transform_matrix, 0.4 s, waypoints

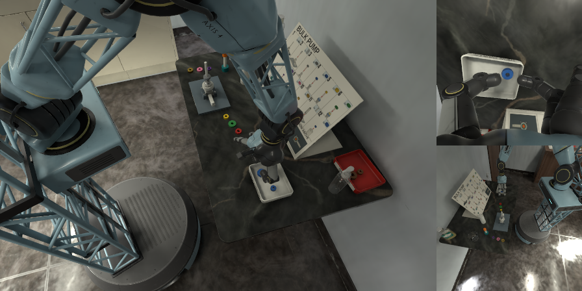R 511 -279 799, -7 5 -100, 18 98 4, 29, tips 0 -27 158, 30 125 157, 0 25 160, -30 125 157. Camera 202 -561 1551, 27 48 -83, 84 -54 -4
matrix: -0.981 0.182 -0.071 0.511 0.179 0.983 0.051 -0.279 0.079 0.038 -0.996 0.799; gripper: 0.029; thumb: 0.000 -0.027 0.158; index: 0.030 0.125 0.157; middle: 0.000 0.025 0.160; ring: -0.030 0.125 0.157

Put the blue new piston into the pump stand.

matrix: -0.864 -0.494 -0.094 0.520 -0.502 0.858 0.104 -0.282 0.029 0.137 -0.990 0.790; gripper: 0.030
